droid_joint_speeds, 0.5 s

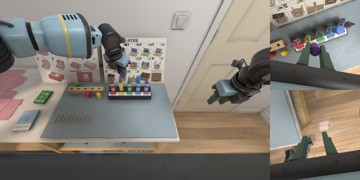R joints 95 73 -77 128 -99 88 -126, 397 -332 1016, 17 0 -99, 0 -100 0, 36. L joints 119 19 -111 80 99 -63 27, 582 67 1008, 20 -13 -97, -53 -85 1, 23. Torso joints 478. Base. Head 0 50. Camera 140 0 1395, 64 0 -77, 0 -100 0

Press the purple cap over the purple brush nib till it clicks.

[-0.01, 0.00, -0.01, -0.01, -0.01, -0.01, 0.00, 0.67, -0.15, -0.62, 0.14, -0.72, 0.11, -0.10, -0.43, 1.00, 0.003, 0.000, 0.000, 0.000, 0.00, 0.00]
